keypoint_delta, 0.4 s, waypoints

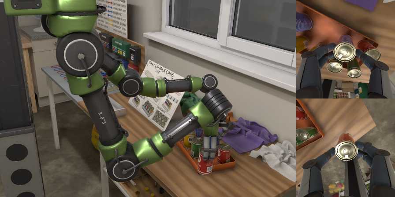R 221 636 945, 0 100 0, -5 0 -100, 46, tips 0 -31 145, 12 32 146, -12 32 146. L 313 728 1223, 0 100 0, 61 0 -79, 46, tips 0 31 145, 12 -32 147, -12 -32 147. Base. Camera 1638, 1 41 91, 100 -1 0

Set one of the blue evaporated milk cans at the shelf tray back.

R499500500500499485501500514t500517495i500485497m500487497 L468406512492500511509500488t500483496i500514497m500515497 B500499500
